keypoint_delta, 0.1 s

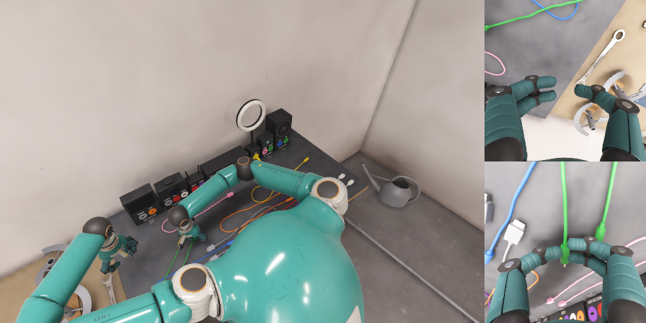R -251 972 506, 4 99 17, -96 -1 28, 5, tips 0 -12 128, 12 10 129, -12 10 130. L -463 848 367, -11 99 6, -52 -1 -85, 24, tips 0 21 130, 12 -20 131, -12 -20 131. Base. Camera 994, -4 72 69, 100 6 0

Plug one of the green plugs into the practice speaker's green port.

R521468519494500502503500498t500513492i500489495m500488494 L500500500498500496503500504t500500500i500500500m500500500 B500500500
